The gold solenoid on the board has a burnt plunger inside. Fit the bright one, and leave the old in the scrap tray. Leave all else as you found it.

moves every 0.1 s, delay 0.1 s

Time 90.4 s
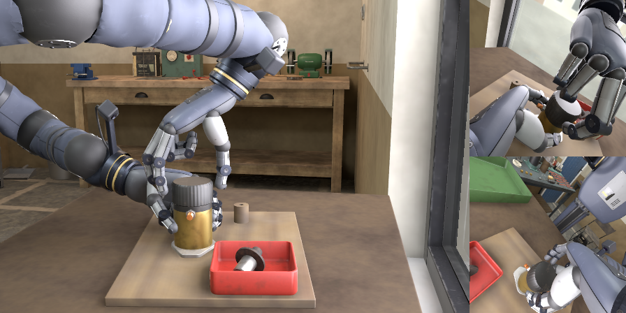C511 R485543436499600501405500469067t515506624i524587626m506587625r490540566l478539559e457485389 L486557437542544421412500453044t515487624i524429625m506428626r490457556l478458551e399540530

hold
hold
hold
Rt500501500m500499500
Rt500510500i500491500m500491500
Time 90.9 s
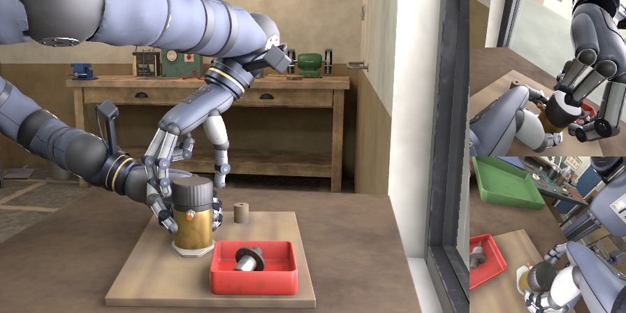C511 R485543436500600500410500457067t515506624i524587626m506587625r490540566l478539559e456484392 L486557437542544421412500453044t515487624i524429625m506428626r490457556l478458551e399540530

R500501499t500512500i500489500m500488500
R500502499t500512500i500489500m500488500
R500502500500501500500t500499500i500488500m500491500
R500501500500508500500t501511499i499496499m500495498r500500499l501500499e500498497 Le500500500
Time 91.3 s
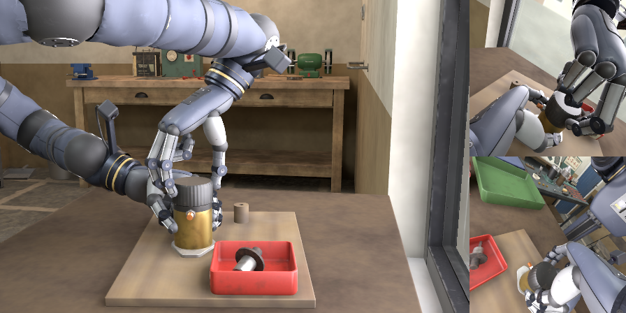C511 R485543435500600500410500457052t514512624i524578626m506579626r490540566l478539559e456484392 L486557437542544421412500453044t515487624i524429625m506428626r490457556l478458551e399540530

R501502500501517500500t502524496i499491498m500490497r500500497l501500497
R502502500501528500500t504536492i498487497m500486495
R501501500500537500500t504533492i498485497m500484495r500500497
R500501500500544500500t504533492i498482497m500481495r500500497l501500497e502503466
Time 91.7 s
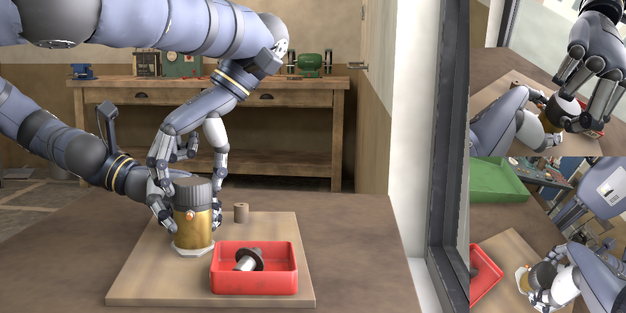C511 R485543435500600500401500486049t514515624i524578625m506579625r490540564l479539557e457485389 L485557437542544421412500453044t515487624i524429625m506428626r490457556l478458551e399540530

R500501500500548500500r500500497
R500501500501550500500r500500497e497499450
R501501500501551500500r500500497l500500498
R501501500501551500500e490497448
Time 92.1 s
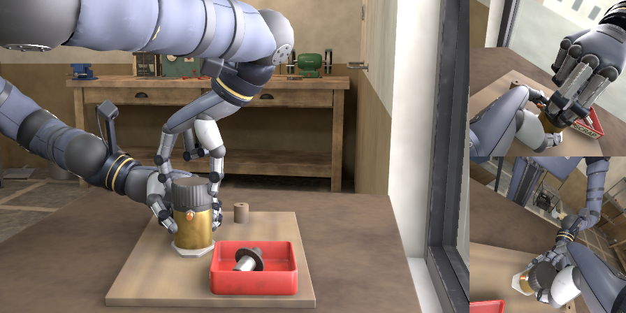C511 R485543436501600500416501554049t515515624i525578625m506579625r490540561l480539554e456485371 L485557437542544421412500453044t515487624i524429625m506428626r490457556l478458551e399540530

R501501500501551500500r500501497l500501498
R501501500501551500500e485486457
R502501500501550500500
R502501500501545500500
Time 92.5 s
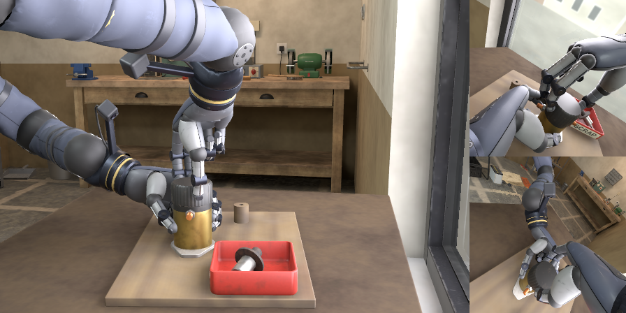C511 R485543436500600499476501597049t516514624i525578625m506578625r491541558l479540552e451482351 L485557437542544421412500453044t515487624i524429625m506428626r490457556l478458551e399540530

R501501500501541500500t501534491m500483495r499501499l500501499e490472486
R501501500500536500500e493461499
R501501500500531500500
R501501500501527500500
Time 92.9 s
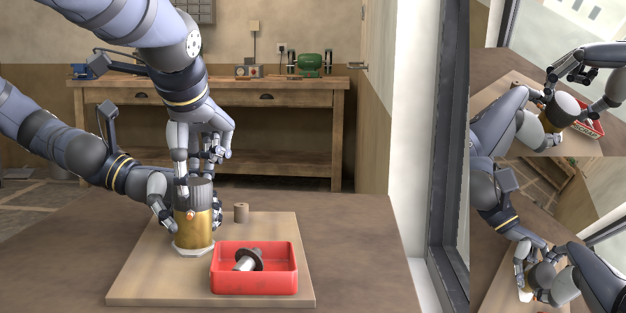C511 R485543436500600500533500594049t516514624i525578625m507578625r490541557l479541551e447469345 L486557437542544421412500453044t515487624i524429625m506428626r490457556l478458551e399540530

R501501499500526500500r500502499l500501500e499487505
R501502499500529501500e502508498
R501502499500533500500e505521498
R501501499500537500500
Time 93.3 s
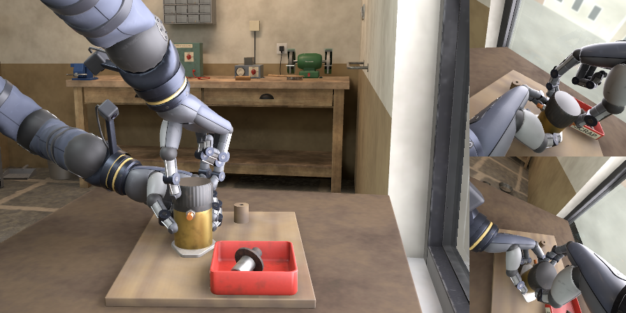C511 R485543436500600500568500573049t515514624i525577625m507578625r490543556l478542551e446463347 L486557437542544421412500453044t515487624i524429625m506428626r490457556l478458551e399539530

R502501499500543500500
R501501500500547500500
R501501500500547500500e513501536
R501501499499543500500
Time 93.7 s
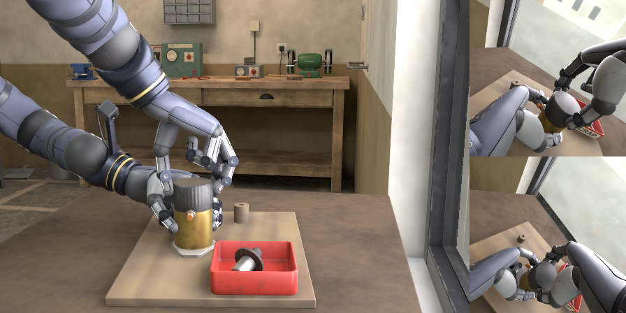C511 R485543436500600501598500518049t514514624i525577625m507578625r490543556l478542551e450468353 L486557437542544421412500453044t515487624i524429625m506428626r490457556l478458551e399540530

R501501499499538500500
R501501499499533500500e507502530
R500501499499528500500
R500501499499524500500t507534491
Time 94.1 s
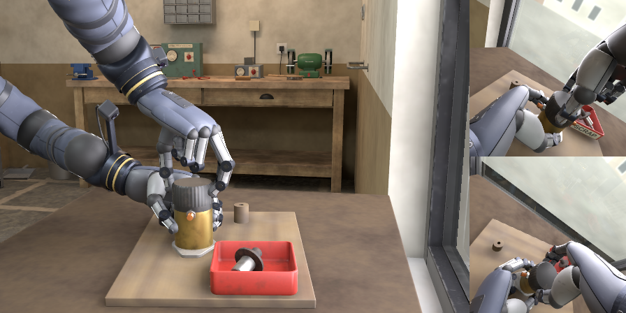C511 R486543436500600501594500466049t512514624i525576625m507578625r490543556l478542551e454468367 L486557437542544421412500453044t515487624i524428625m506427626r490457556l478458551e399540530

R500501498500520500500
R500501498500517501500
R500501499499515501500t509535491
R500501499499513500500e501500512 Lt504466492
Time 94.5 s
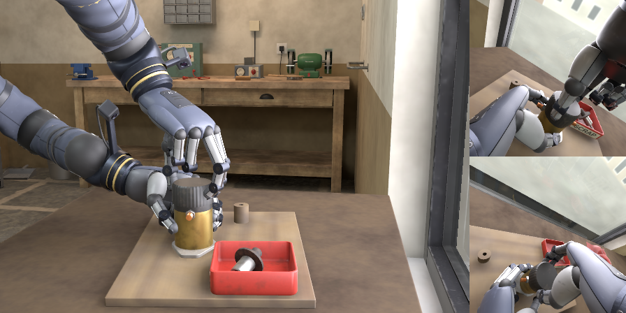C511 R486543436500600501581500441049t511514624i525576625m507578625r490543556l478542551e455470373 L486557437542544420411500454044t514487624i524428626m506427626r490457556l478458551e399539530

R499501499500511500500t510535491
R499501499500509500500
R500501499500506501500
Rt512535491i496484496m498483495
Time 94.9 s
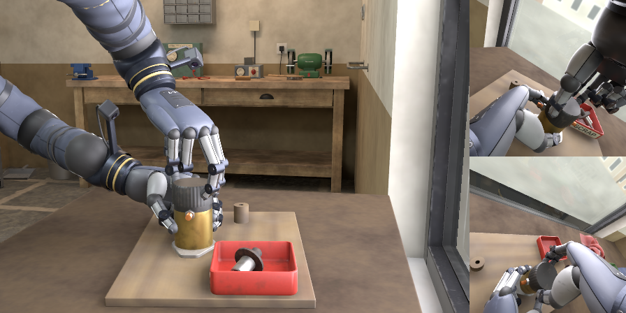C511 R486543436501600500572500431049t511514624i526576625m507578625r490543556l478542551e455470377 L486557437541544420411500454044t514487624i524428626m506427626r490457556l478458551e399539530

hold
hold
R500500499t508522497i497490499m500489498 Lt503479497i499510498m499511497
R500499499t501504500i500498500m501498500 Lt501496500i500502500m500502500
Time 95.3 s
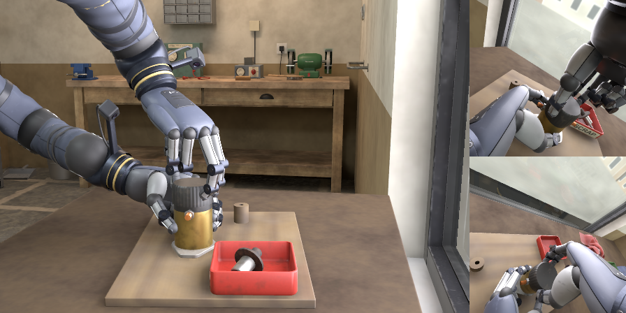C511 R486543436500600501572500431049t512514624i525576625m506578625r490543556l478542551e455470377 L485557437541544420411500454044t514487624i524428626m506427626r490457556l478458551e399539531

Rt500499500i501501500m501501500 Lt500501500i500499500m500499500
R500498499t500498500i500502500m500503500 Lt500502500i500498500m500498500
R499491500t500497500i500504500m500504500 Lt500503499i500496499m500497499
R499483500t501495500i499506500m500506500r500499501l500499501 L500499500t500504500i500492500m500492499r500501501l500501501
R499476497500496500500t502488500i499514500m500513500r500500503l500500503 L498497503t501511500i500485500m500486499r500500503
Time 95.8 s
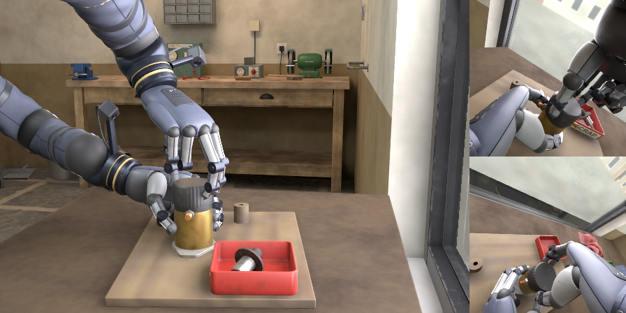C511 R486542435500600500571500430055t511510624i526579626m507581625r490543556l478542551e455470377 L486557437542544421411500453050t514490624i524426626m506424627r490457556l478458551e399539530

R497473492500492500500t503486500i499516500m499515500r500499504l500499504 L496496507t501516500i499480500m500480499r500501504l501502505
R495476487500487500500t503490500m499511500r500497505l501497504 L494494510t501510500r500501503l501501504
R494483485500484500500t502496500i499506500r500498506l501498505e492486472 L492492514r500503504l501501506e495492516
R495487484500483500500r500500504l500500503e491488471 L490490518m500498500r500502504e493490520
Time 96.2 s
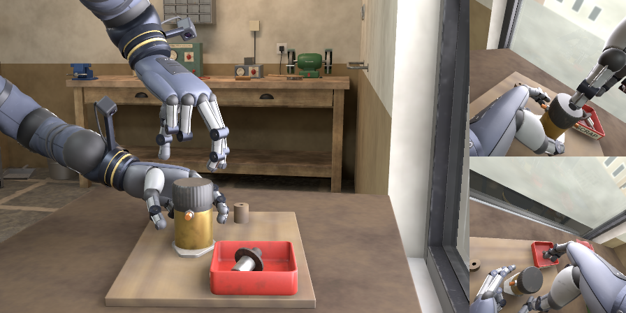C511 R484531432500600500579500438084t514497624i525595626m506596626r490542560l478540555e453464370 L484556440542544421412500453084t515504624i524406626m506405626r490458560l479460555e398539533

R495487484500483500500r500501503l500500503 L489487521l500501504e490489522
R494487484500483500500r500500502 L489484522r500500502l500500502e490487522
R495488484500483500500 L489481521r500500502l500500501
R495488484500483500500 L490477518
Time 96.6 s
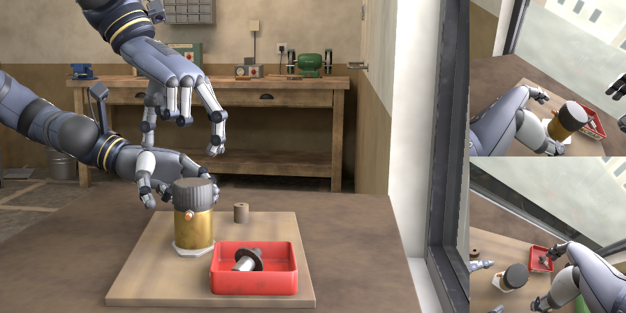C511 R482526425500600500592500460086t515496624i524597626m506597626r490541565l478539559e449460356 L480550449542544421412500453086t515504624i523404625m506403625r490460564l479461559e394534542

R495488484500483500500 L492474516r500500502
R495487484500483500500 L493474514
R495488484500483500500 L493474513e498481515
R495488484500484500500 L494477511e498481514
